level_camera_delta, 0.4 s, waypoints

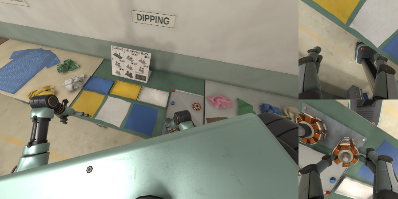R 179 749 175, 0 100 0, -97 0 -25, 55, tips 0 -40 145, 12 32 146, -12 33 147. L -478 641 209, 0 100 0, 97 0 23, 126, tips 0 75 145, 12 -74 147, -12 -74 147. Base. Camera 874, 0 88 48, 100 0 0

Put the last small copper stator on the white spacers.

R500510500500500500485t500520496i500484497m500484497 L500500500 B500500500
